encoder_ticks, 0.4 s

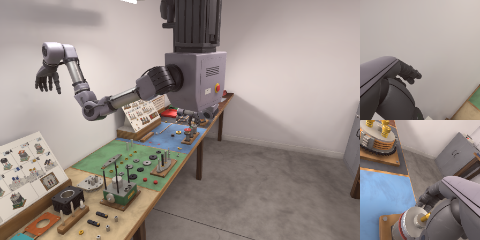R joints 9 25 71 -10 -92 108, 385 -576 912, 1 0 -100, -40 -91 -1, 49, tips 13 15 124, 23 79 125, 5 79 125, -12 43 56, -28 40 51. L joints 56 26 96 27 -114 3, 593 424 1370, 0 0 -100, -100 0 0, 96, tips 15 12 123, 26 -105 124, 5 -106 125, -16 -106 122, -40 -102 103. Torso joints 789. Base. Camera -589 918 1618, 56 -75 -35, -80 -60 0
2146,2332,2853,1934,1007,3280,49,13,15,124,23,79,125,5,79,125,-12,43,56,-28,40,51,2688,2349,3135,2360,749,2078,96,15,12,123,26,-105,124,5,-106,125,-16,-106,122,-40,-102,103,789,0,0,2048

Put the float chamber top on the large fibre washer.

2393,2329,2506,2055,866,3689,34,17,30,122,22,72,125,5,72,123,-12,43,56,-28,40,51,2689,2350,3134,2361,749,2078,96,15,12,123,26,-105,124,5,-106,125,-16,-106,122,-40,-102,103,788,0,0,2048
